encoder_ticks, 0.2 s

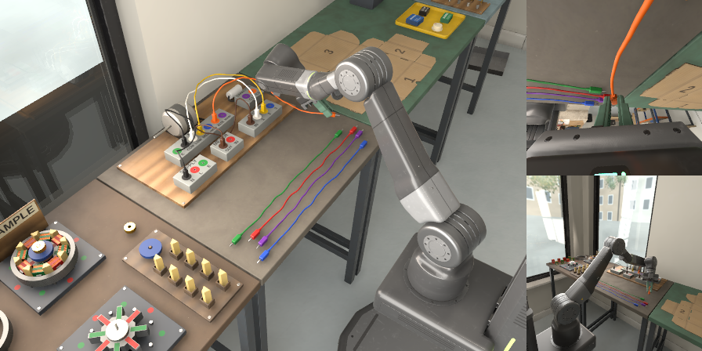R joints 11 52 56 -24 103 -35, 555 -249 878, -57 -30 -76, 44 -90 2, 11. Torso joints 305. Base. Camera -49 845 1839, 44 -55 -71, -80 -60 -3
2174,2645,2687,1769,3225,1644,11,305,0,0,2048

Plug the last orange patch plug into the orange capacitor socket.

2179,2611,2625,1798,3257,1634,0,305,0,0,2048
